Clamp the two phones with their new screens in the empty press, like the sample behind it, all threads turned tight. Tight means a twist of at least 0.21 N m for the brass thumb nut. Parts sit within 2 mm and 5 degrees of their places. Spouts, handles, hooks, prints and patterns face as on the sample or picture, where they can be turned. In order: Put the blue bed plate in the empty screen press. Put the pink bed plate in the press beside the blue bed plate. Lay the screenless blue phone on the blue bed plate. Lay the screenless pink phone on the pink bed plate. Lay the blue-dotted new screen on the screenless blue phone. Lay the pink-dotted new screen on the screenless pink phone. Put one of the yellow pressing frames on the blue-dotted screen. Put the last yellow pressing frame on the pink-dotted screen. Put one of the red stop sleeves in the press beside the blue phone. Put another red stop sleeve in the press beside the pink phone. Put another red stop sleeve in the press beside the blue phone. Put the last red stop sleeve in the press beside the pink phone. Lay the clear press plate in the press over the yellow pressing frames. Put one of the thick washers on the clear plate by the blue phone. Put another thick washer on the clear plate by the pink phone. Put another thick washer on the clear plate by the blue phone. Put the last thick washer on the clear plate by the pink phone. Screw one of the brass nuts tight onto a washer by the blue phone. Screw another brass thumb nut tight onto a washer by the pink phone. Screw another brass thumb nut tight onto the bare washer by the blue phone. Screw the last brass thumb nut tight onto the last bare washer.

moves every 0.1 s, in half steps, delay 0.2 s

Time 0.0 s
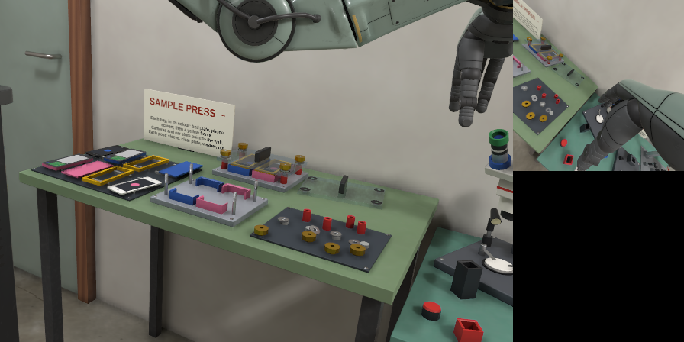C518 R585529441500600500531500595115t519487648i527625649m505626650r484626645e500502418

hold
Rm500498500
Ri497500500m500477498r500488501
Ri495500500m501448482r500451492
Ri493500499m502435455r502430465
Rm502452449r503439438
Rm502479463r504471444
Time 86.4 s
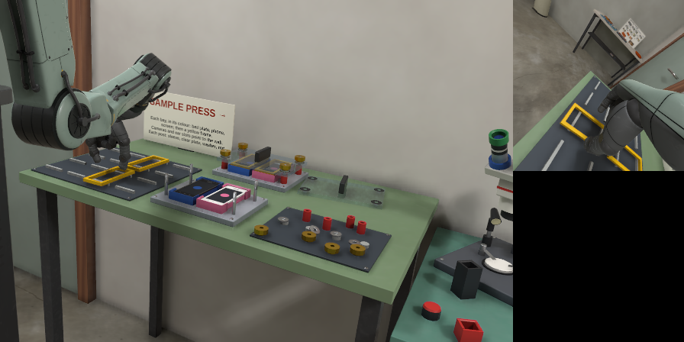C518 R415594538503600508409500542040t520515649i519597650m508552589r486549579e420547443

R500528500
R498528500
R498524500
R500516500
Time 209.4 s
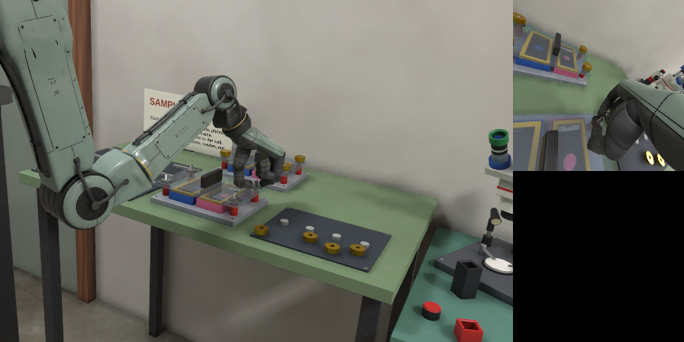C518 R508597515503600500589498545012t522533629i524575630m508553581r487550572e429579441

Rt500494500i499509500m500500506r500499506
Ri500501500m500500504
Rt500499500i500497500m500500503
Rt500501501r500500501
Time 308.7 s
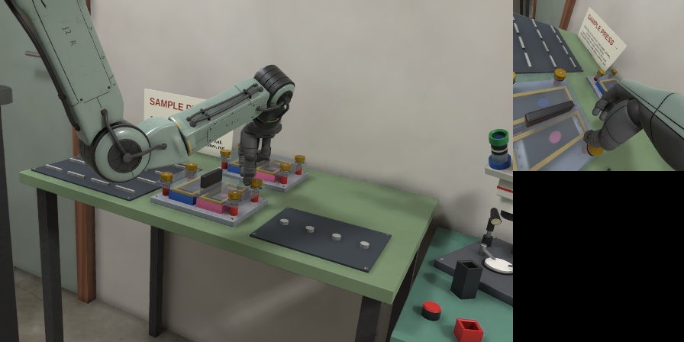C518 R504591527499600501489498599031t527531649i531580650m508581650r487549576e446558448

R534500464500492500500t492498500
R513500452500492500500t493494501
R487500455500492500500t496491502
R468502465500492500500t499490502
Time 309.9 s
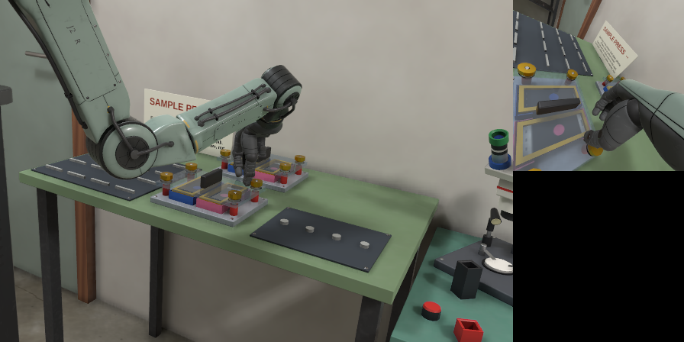C518 R501591525499600501472499596036t528525649i531580650m508581650r487549576e447558448

R545500473502490500500t489500500
R525502455500490500500t489494501
R497502450500492498500t492489502
R479502456500492498500t496488502
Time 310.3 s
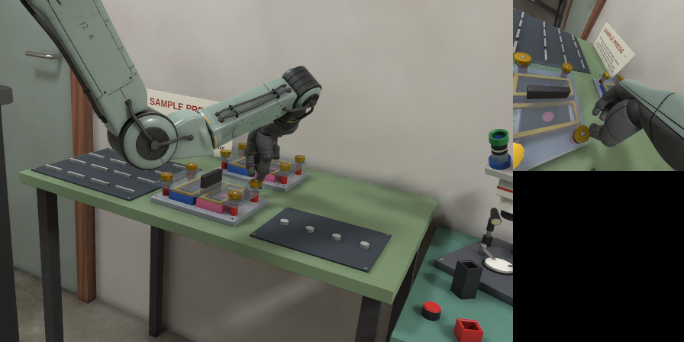C518 R509591524499600502466498594019t520542646i531580650m508581650r487549576e454554451

R483502472t502491502
R495500487t504495501
Rt505500500r500500501
Rt504502500r500500502
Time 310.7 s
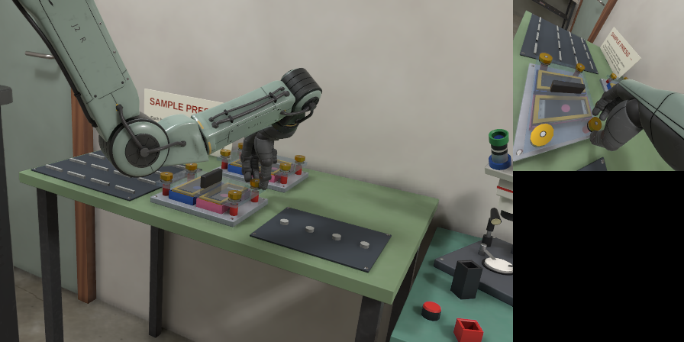C518 R507591516500600502461498592033t515529649i531580650m508581650r487549576e452556447

Rt503503500r500500503
hold
Rt501502500i500498500m501499500
Rt501505500i500495500m501496500r500500501
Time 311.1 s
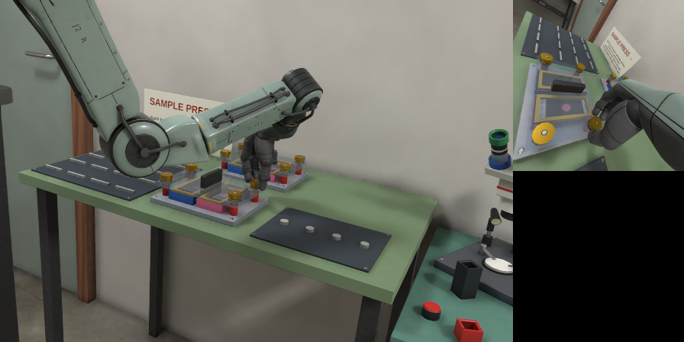C518 R507591516500600501461498592031t519531649i531580650m508581650r487549579e452556447

Rt501506500
Rt500505500i500495500m500495500
Rt500500499i500499500m500495500
Rt500499499m500495500
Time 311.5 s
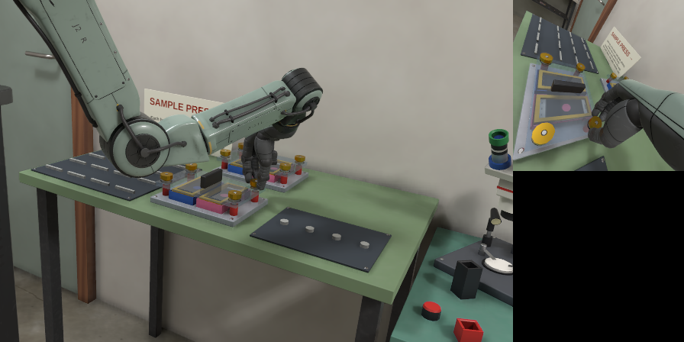C518 R507591516500600501461499592024t519534649i531577650m509577650r487549580e452556447

Rt501508498i499496499m499498499r500500499
Rt502520495i499490497m499495497r500500497
Rt502524493i499489496m499493496r500500496
hold
Ri498489497m500492497r500500497
Rt503522494i498488497r500500497
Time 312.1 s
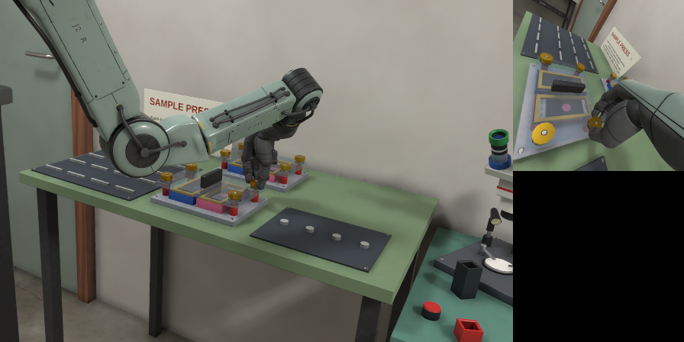C518 R507591515499600501461499592020t519536648i531576650m508575649r487549576e452556447

Rt503522493r500500497
Rt503524493i498487496m499491496r500500497
Rt503524492m499490496r500501497
R500498500500506500500t504525492i498486496r500501497
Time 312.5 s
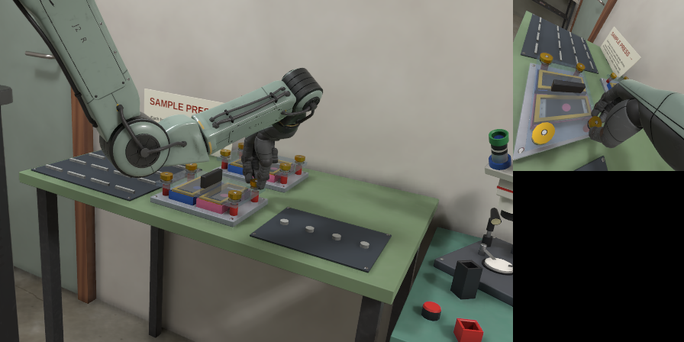C518 R507591515500600501461499592020t519537648i531576650m508575649r487549573e452556447

R500500500500536500500t504528490i497485495m500489495r500501497
R498500500500570500500i497484495r500501497
R498500500500582500500t505529490
R500500502502578498500t508529490m499487495r500502499
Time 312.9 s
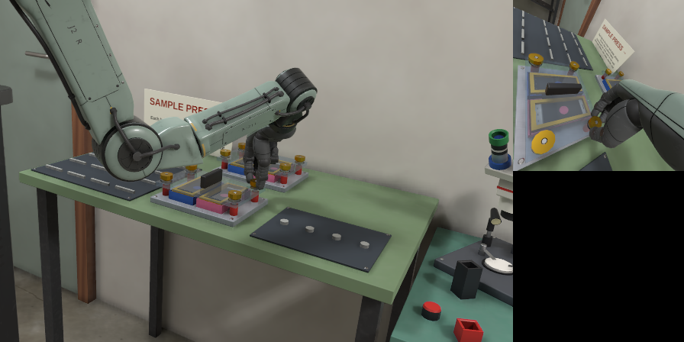C518 R507591515499600501480499598019t517537648i531575650m508575649r487550569e449558446

R502500502500574498500
R502498502500556498500t513529490i497487495m499486494
R502498502502526498500
Rt515529490
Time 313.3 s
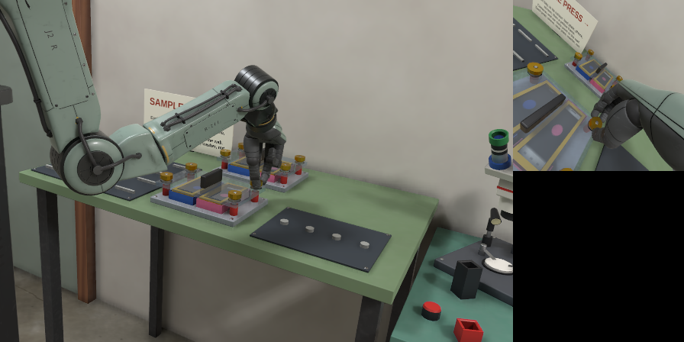C518 R506591516500600501540499592018t512537648i531573650m508575649r487552568e433563438

R504498500500502500500
Rt516529490
hold
R504498500500514500500
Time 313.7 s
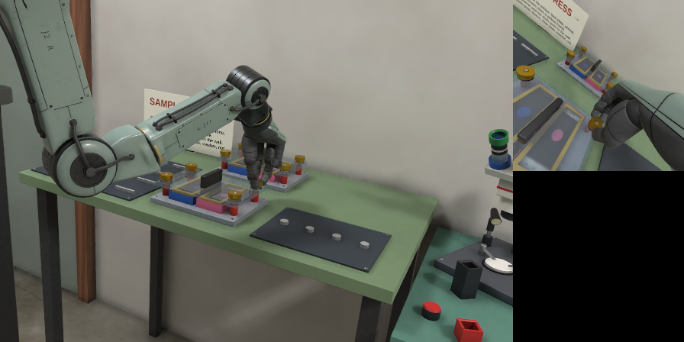C518 R506591516500600502542498591018t515537648i531573650m508575649r487552568e432563438

R504498500500542500500
R502500500498560498500
R504500500498564498500
R504498500500566498500
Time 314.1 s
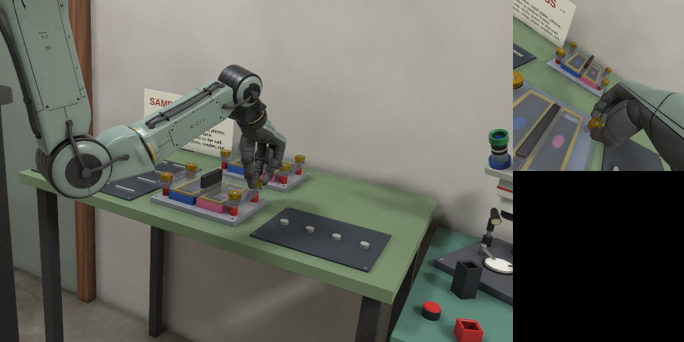C518 R506591516500600502560498580018t517537648i531573650m508575649r487552568e430564437

R506498497500566498500t513529490
R506498497500560500500
R506498495500538500500t517529489m499485493
hold
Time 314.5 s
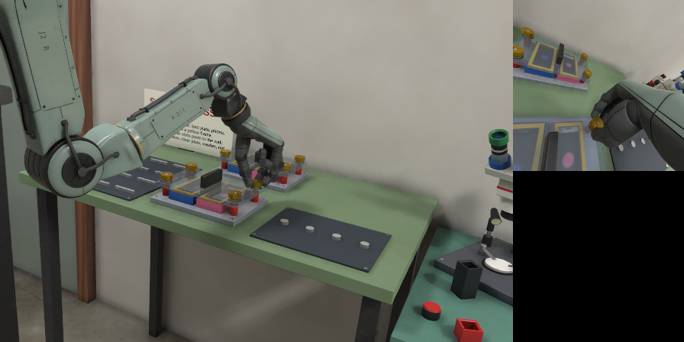C518 R506591516501600502590498544018t514537648i531572649m508577650r487552568e426564438

Rt519530489m499484493
hold
R507498493498510500500
R508498495498538500500t521530489
R506500495498564500500
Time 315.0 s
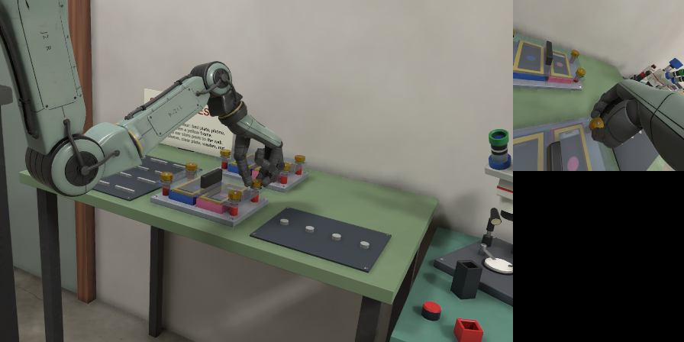C518 R506591516502600502594498535018t513537648i531572649m508577650r487552568e426564439

R502500500498566500500
R502500504498542500500i496483494m500492497
R502500504498518500500
Rt509531488m500492497
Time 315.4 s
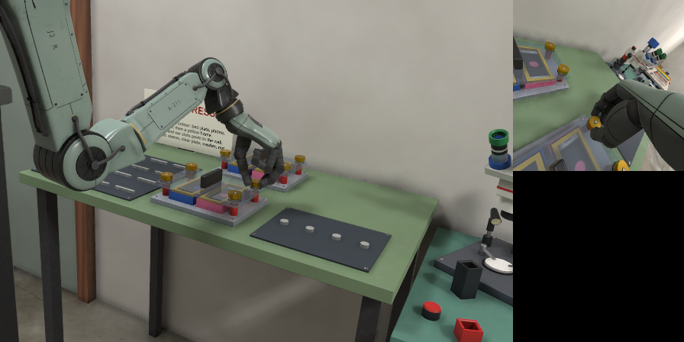C518 R507591515502600501600498497018t521536649i531575650m507571648r487552568e429563445

hold
R502500502500508502500
R502500502500538502500
R502500500500570500500t508531488i497484494
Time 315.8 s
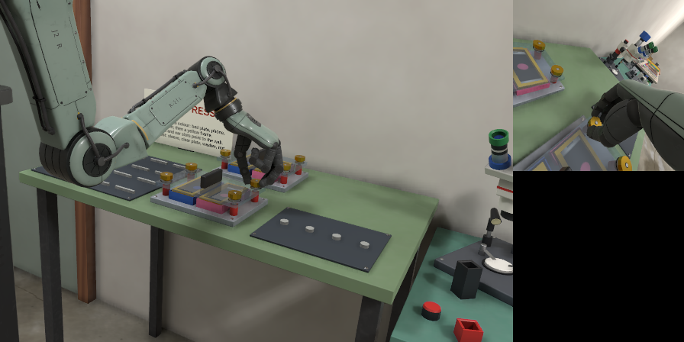C518 R507591516502600500600498493018t523536649i531575650m507572648r487552568e429562446

R502500500498568500500
R502500502498536502500
R502500500498512502500
hold
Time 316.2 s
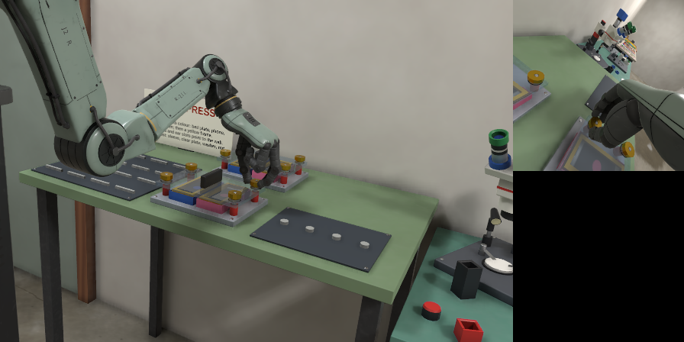C518 R506591516503600500590498457019t518536649i530574650m507574649r487552568e433560455

hold
Rt508518495i499492497m500493497
Rt501502500i500499500m500499500
Rt500499500i500501500m500501500
hold
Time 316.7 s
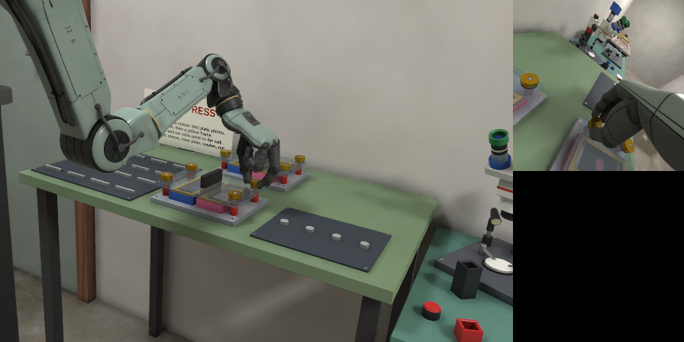C518 R507591516502600500588498453020t517535649i530574649m507575649r487552568e433559456

Rt502500500i500501500m500501500
Ri500501500m500501500
Rt502497499i500505500m500504500
Rt503496499i500506500m500506500r500498505
